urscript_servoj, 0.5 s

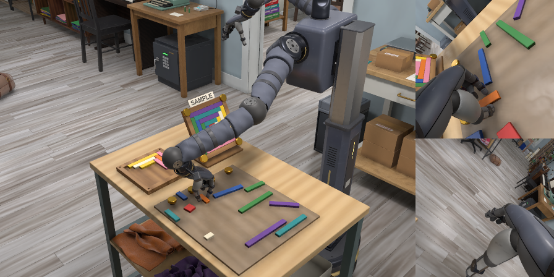R joints 111 11 -86 111 -104 97 -81, 438 54 341, 0 0 -100, 100 0 0, 96, tips 15 -12 123, 21 106 124, 4 106 125, -13 107 122, -28 104 102. L joints -46 66 42 41 92 -110 -167, 63 709 25, 0 0 -100, 21 98 0, 11, tips 15 -29 124, 15 -65 126, 6 -43 74, -10 -40 66, -21 -39 60. Torso joints 728. Base. Camera -774 1639 992, 57 -65 -51, -76 -65 -2
servoj([1.9397, 0.1938, -1.4928, 1.9448, -1.8165, 1.6900, -1.4161]) # right
rq_move(0) # right
set_thumb([0.015, -0.012, 0.123]) # right
set_index([0.021, 0.106, 0.124]) # right
set_middle([0.004, 0.106, 0.125]) # right
set_ring([-0.013, 0.107, 0.122]) # right
set_little([-0.028, 0.104, 0.102]) # right
servoj([-0.7981, 1.1434, 0.7408, 0.7174, 1.6001, -1.9141, -2.9119]) # left
rq_move(227) # left
set_thumb([0.015, -0.029, 0.124]) # left
set_index([0.015, -0.065, 0.126]) # left
set_middle([0.006, -0.043, 0.074]) # left
set_ring([-0.010, -0.040, 0.066]) # left
set_little([-0.021, -0.039, 0.060]) # left
set_torso([0.728])
set_base([0.000, 0.000, 0.0000])

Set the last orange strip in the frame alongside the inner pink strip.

servoj([1.9398, 0.1923, -1.4929, 1.9432, -1.8162, 1.6903, -1.4164]) # right
servoj([-0.7752, 1.1464, 0.7166, 0.7007, 1.5971, -1.9084, -2.9201]) # left
rq_move(255) # left
set_thumb([0.015, -0.035, 0.123]) # left
set_index([0.016, -0.057, 0.124]) # left
set_middle([0.006, -0.043, 0.071]) # left
set_ring([-0.010, -0.040, 0.063]) # left
set_little([-0.020, -0.039, 0.057]) # left
set_base([0.000, 0.000, 0.0001])
